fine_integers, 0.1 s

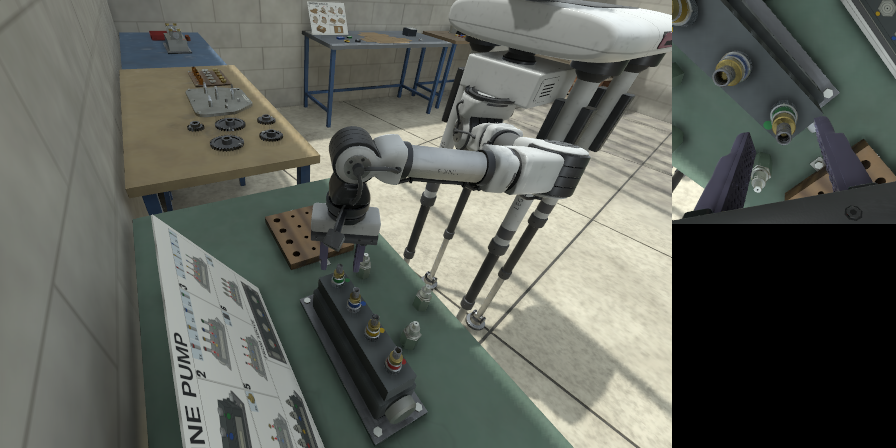R 792 131 163, 0 0 -100, 80 -60 0, 49. Base. Camera 1063 439 596, -49 -60 -64, -81 58 8
79216,13076,16252,-28082,-14042,35,4925,0,0,0

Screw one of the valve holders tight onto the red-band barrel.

78745,13759,17651,-27738,-14713,32,4925,0,0,0
